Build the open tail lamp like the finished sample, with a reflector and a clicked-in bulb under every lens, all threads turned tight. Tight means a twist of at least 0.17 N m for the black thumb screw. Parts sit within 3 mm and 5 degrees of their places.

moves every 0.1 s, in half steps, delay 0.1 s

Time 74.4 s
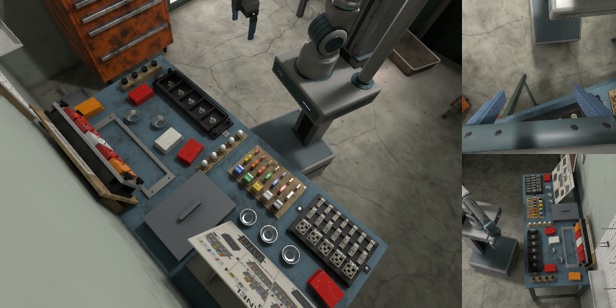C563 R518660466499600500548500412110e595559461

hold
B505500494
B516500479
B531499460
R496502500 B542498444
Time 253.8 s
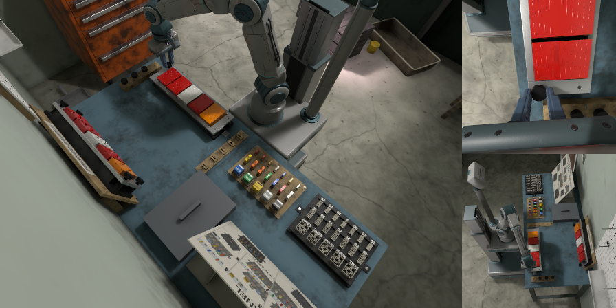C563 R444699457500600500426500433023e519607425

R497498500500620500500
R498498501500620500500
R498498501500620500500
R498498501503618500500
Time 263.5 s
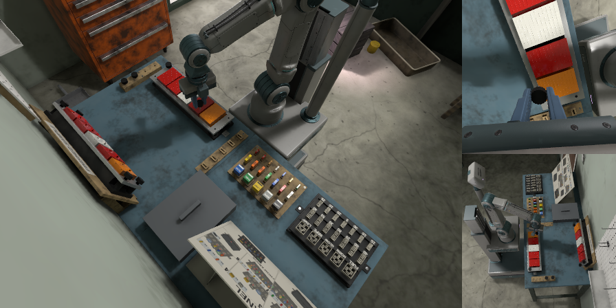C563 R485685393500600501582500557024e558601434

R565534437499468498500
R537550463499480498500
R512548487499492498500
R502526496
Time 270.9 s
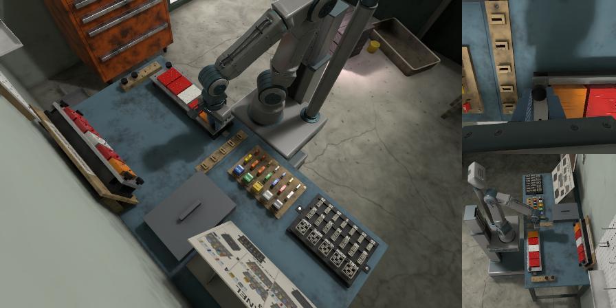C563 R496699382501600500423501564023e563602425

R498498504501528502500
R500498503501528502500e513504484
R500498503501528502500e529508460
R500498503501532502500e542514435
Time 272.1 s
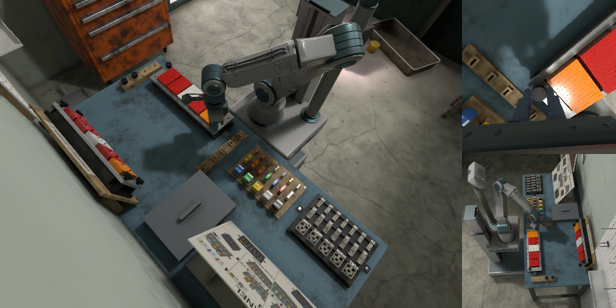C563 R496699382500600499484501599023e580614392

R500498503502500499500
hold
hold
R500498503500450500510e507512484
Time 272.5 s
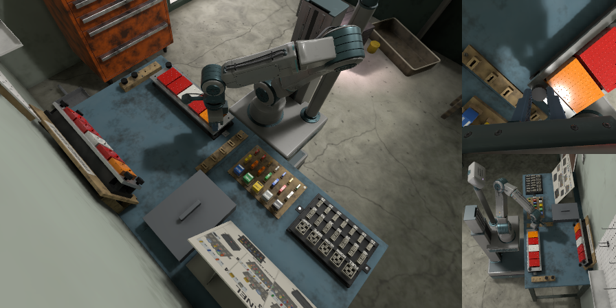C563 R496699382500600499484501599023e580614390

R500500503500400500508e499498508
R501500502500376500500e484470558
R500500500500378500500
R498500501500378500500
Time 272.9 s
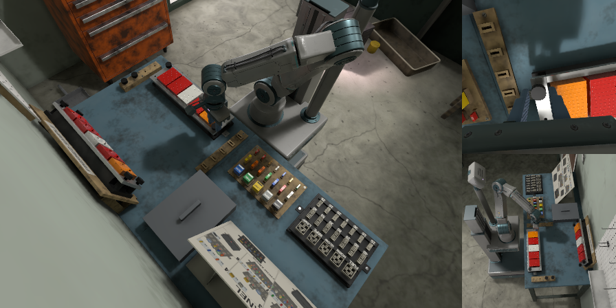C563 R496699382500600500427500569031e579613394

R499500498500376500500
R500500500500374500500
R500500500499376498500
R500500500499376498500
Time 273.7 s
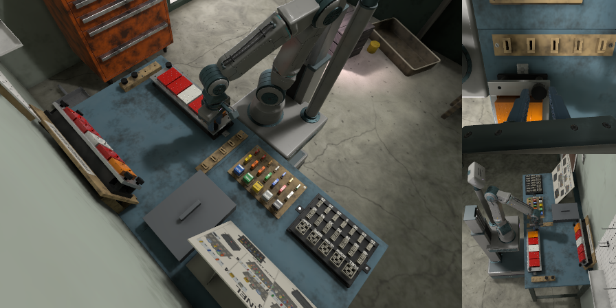C563 R496699382500600500446500416031e567603420

R500500500502376499500
R500500500502374499500
R500500500500374500500
R501498502499374498500
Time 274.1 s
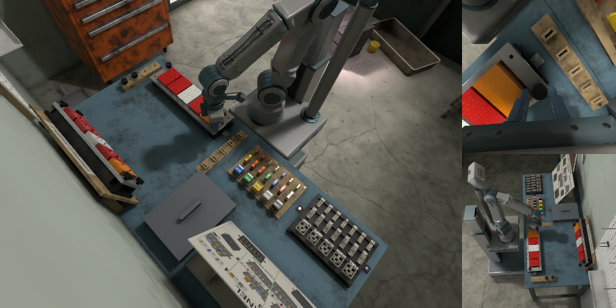C563 R496699382500600500521500402031e564602424

R498500501499374498500e494500508
R497500500500374500500
R500500500500374500500
R503500500500374500500
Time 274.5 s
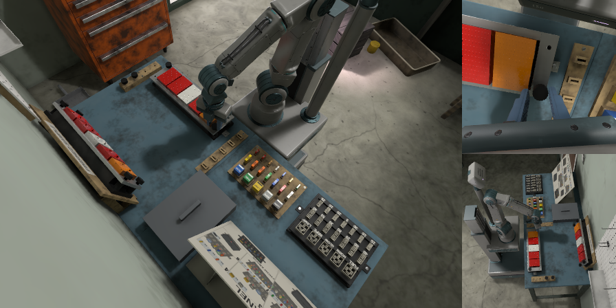C563 R496699382500600500593500465031e562602426

R500500500500374500500
R500500500500376500500
R500498500502376499500
R500500500502374499500
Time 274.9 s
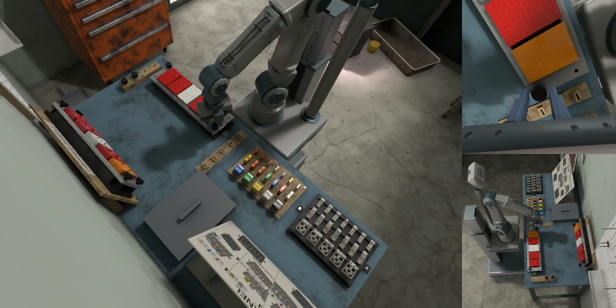C563 R496699382500600500587500550031e561602429

R500500500499374498500
R500500500499374498500e498500501
R500500500499376498500
R500500500500384500500
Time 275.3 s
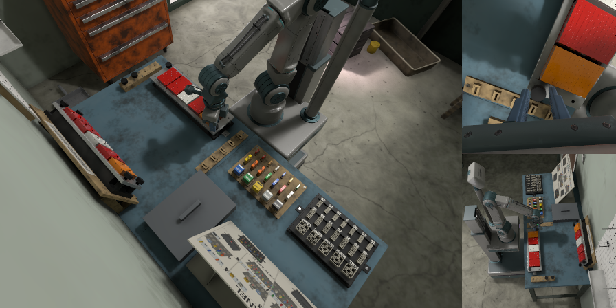C563 R496699382500600500527500596031e559602430

R500500500500392500500
R500500500500414500500
R500500500500454500500
hold
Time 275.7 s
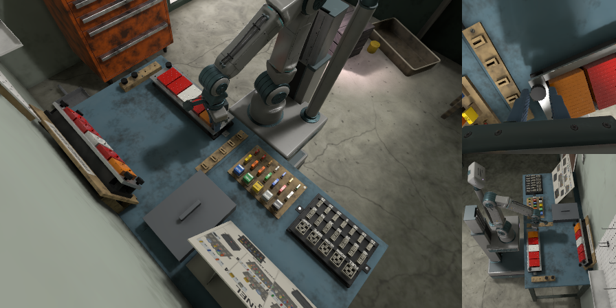C563 R496699382500600500454500589031e559601431

R500500500
hold
R500500500500522500480
R500500500500568500500
R497500503500608500500
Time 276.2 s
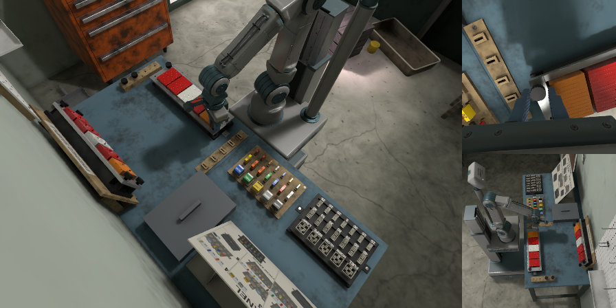C563 R497699382500600500453500588024e559601431

R498500501500624500500
R498500501501626502500
R498500501501626502500
R498498501501626502500
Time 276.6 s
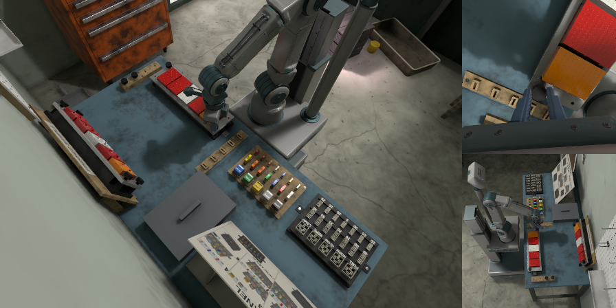C563 R497699382500600500520500598023e559602430

R498498501501626502500
R498498501501626502500
R498498501501626502500
R498498501500626500500
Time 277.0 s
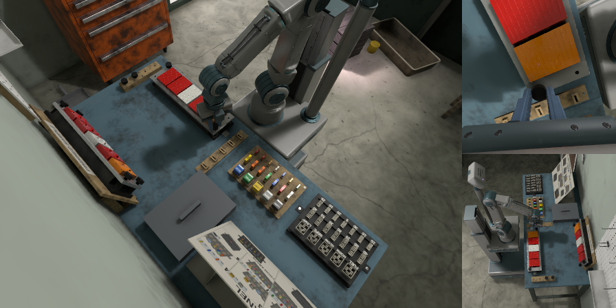C563 R497699382500600500593500536023e560602429

R497498503500626500500
R497498503501626502500e511502485
R497498503501626502500
R497498503501626502500
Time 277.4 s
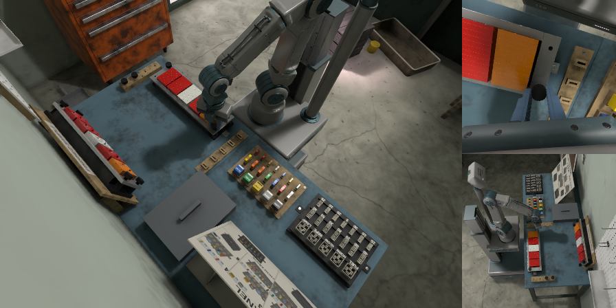C563 R497699382500600500587500451023e561602427

R497498503501626502500
R497498503501626502500
R497498503501626502500
R497498503501626502500e514502480
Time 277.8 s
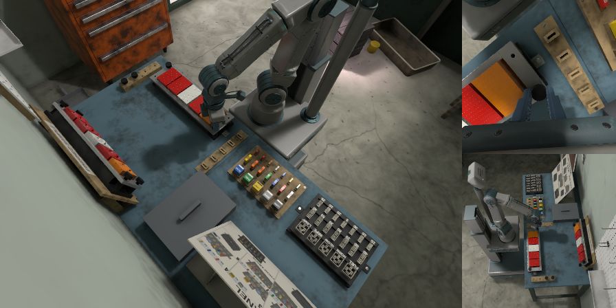C563 R497699382501600499517499401023e563602425

R497498503504626502500
R497498503504626502500
R497498503501626502500
R497498503501626502500e520508470
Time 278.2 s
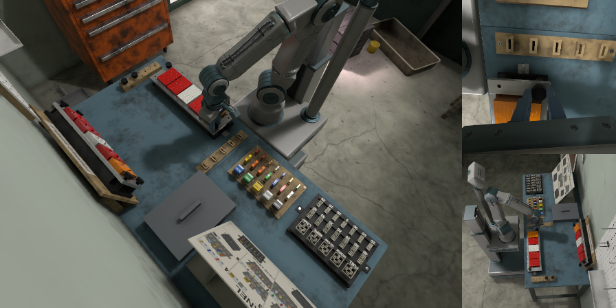C563 R497699382500600500434500425023e566603421

R497498503501626502500
R497498503501626502500
R497498503501626502500
R497498503501626502500e530518446
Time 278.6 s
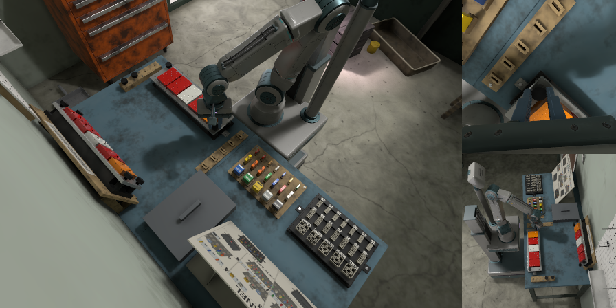C563 R497699382500600499400500504023e569604415

R497498503503626500500
R497498503503620500500
R500498503501606502500
R500498503503596503500e537538419
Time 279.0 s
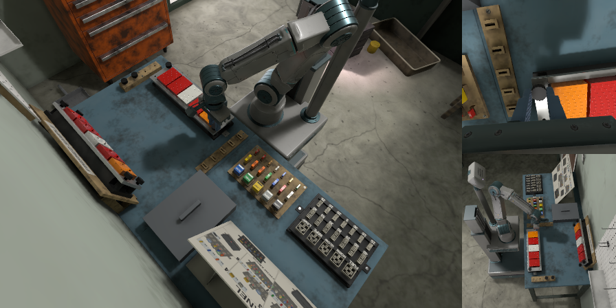C563 R496699382501600500439501579023e575608404

R500498503501570502500e529540420
R498498501503534500500
hold
hold
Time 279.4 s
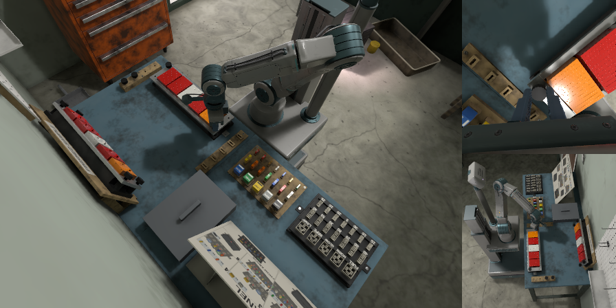C563 R496699382500600500483500599023e580614391

R498498501500450500510e506510485
R498498501500402500508e499496508
R500500500500378500500
R500500503500378500500e471452595
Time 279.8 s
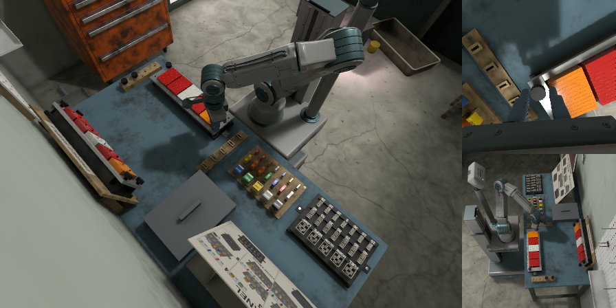C563 R496699382500600500462500593032e580615390

R500500503500378500500
R500500500500376500500
R500500500499374498500
R500500500499374498500
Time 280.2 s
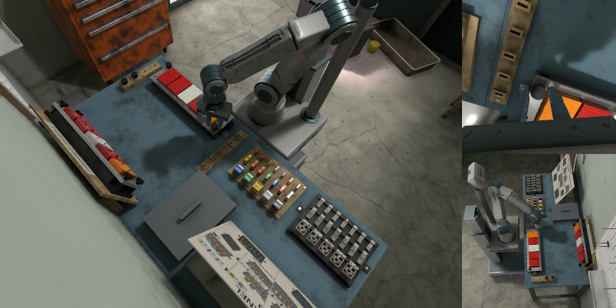C563 R496699382500600500402500521031e573606408

R500500500499376498500e477488541
R500500500500376500500
R500500500500376500500
R500500500500374500500
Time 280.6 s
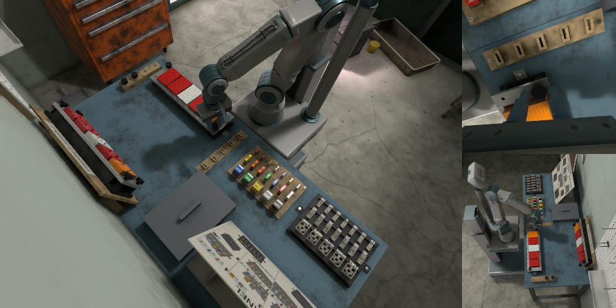C563 R496699382500600500422500437031e568603418

R500500500499374498500
R500500500500374500500
R500500500500374500500e489498512
R500500500502374499500
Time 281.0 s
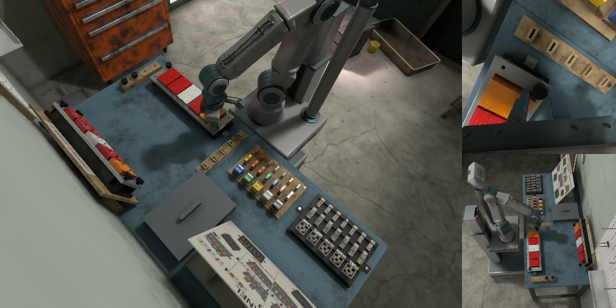C563 R496699382500600500499500400031e565602423

R500500500502376499500
R500500500499376498500
R500500500499374498500
R500500500500374500500
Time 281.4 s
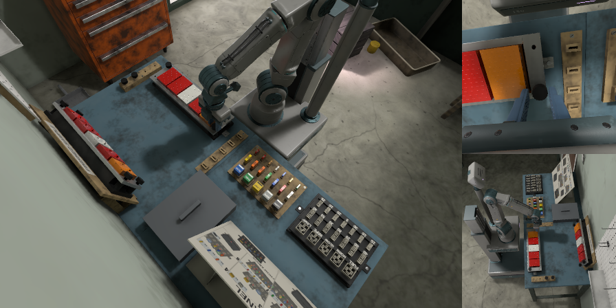C563 R496699382500600500577500436031e562602426

R498500501500374500500
R500500500500374500500e497500505
R500500500500374500500
R500500500500376500500
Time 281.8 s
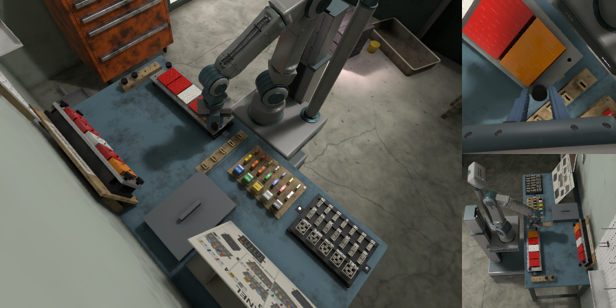C563 R496699382500600500598500520031e561602428

R500500500499374498500
R500500500500374497500
R500500500500374500500
R500500500500376500500
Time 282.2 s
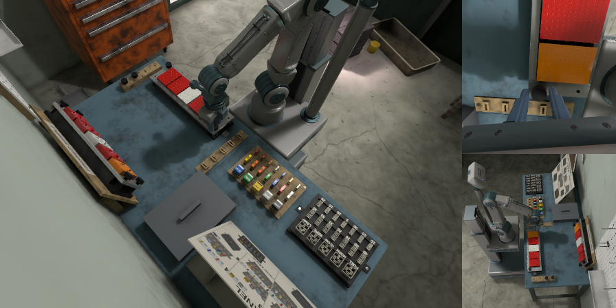C563 R496699382500600500547500588031e559601430

R500500500500390500500
R500500500500406500500
R500500500499418498500
R500500500499446498500
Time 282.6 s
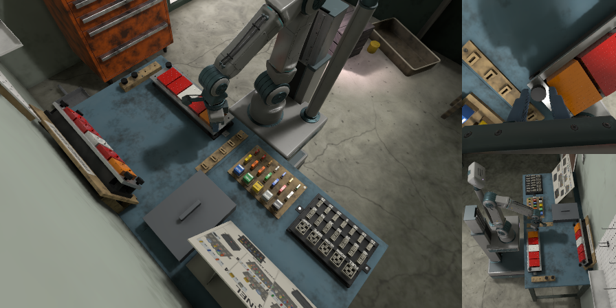C563 R496699382500600500471500596031e558601431

R498500501500476500500
hold
R500498500
R500500500500506500480
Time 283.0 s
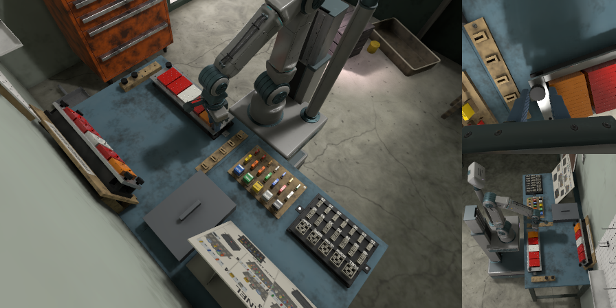C563 R496699382500600500448500585031e558601432

R500500500500544500500
R500500503500588500500
R498500501500614500500
R498500501501620502500
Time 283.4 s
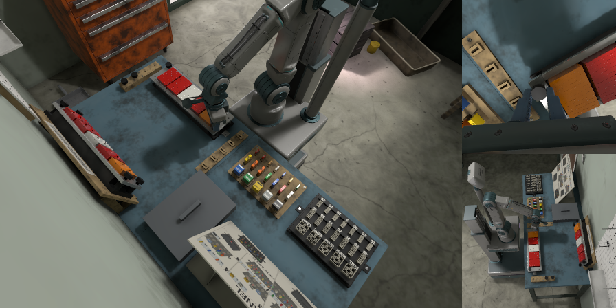C563 R496699382500600500475500597023e558601432

R498500501501620502500
R498500501501618502500
R498500501501618502500
R498500501500620500500
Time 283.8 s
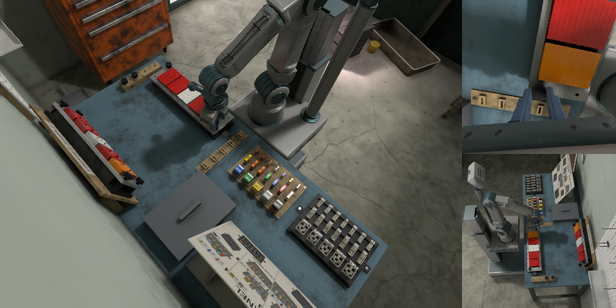C563 R496699382500600500555500583023e559601431

R498500501500620500500e508502488
R498500501500620500500
R498500501501618502500
R498500501503618500500
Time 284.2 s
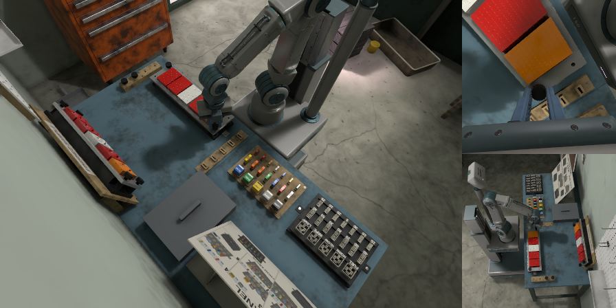C563 R497699382500600499599500514023e561602429

R498500501501620502500
R498500501501620502500
R497500503501620502500
R497500503501618502500e511502485
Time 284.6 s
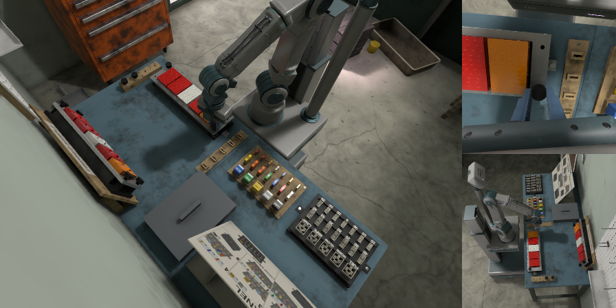C563 R497699382500600500577500436023e561602427

R497500503501618502500
R497500503501620502500
R497500503501620502500
R497500503501620502500
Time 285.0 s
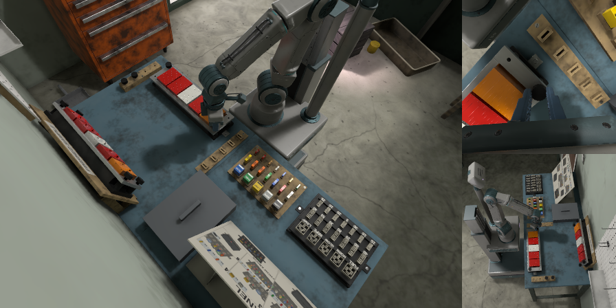C563 R497699382501600499504499400023e563602425

R497500503503618503500e514502480
R497498503504618502500
R497498503503620500500
R497498503501620502500
